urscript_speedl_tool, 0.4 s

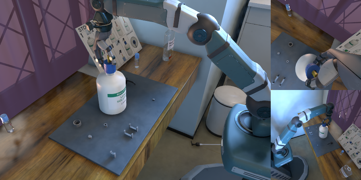R -104 483 770, 43 80 -42, -58 60 55, 52, tips 16 12 125, 24 80 125, 6 79 126. Base. Camera 721, 0 63 78, 100 0 0

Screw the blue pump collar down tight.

speedl(in_tool([-0.005, 0.000, 0.002, -0.01, 1.21, 1.59]), a=5)
rq_move(155)
set_thumb([0.000, 0.000, 0.000])
set_index([0.000, 0.000, 0.000])
set_middle([0.000, 0.000, 0.000])
set_base([0.000, 0.000, 0.000])
